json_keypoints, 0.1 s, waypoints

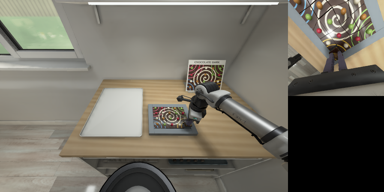R 516 -301 69, 0 0 -100, 86 -51 0, 13. Base. Head -8 42. Camera 253 -12 534, 74 -10 -67, -14 -99 0
{"arm": {"points": [516.1, -301.1, 189.0, 502.0, -292.4, 69.0, 530.4, -309.3, 69.0]}, "base": [0.0, 0.0, 0.000], "head": [-0.142, 0.733]}

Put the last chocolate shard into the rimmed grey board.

{"arm": {"points": [515.7, -300.3, 169.7, 503.3, -292.8, 49.7, 528.4, -307.6, 49.7]}, "base": [0.3, 0.0, 0.001], "head": [-0.133, 0.732]}
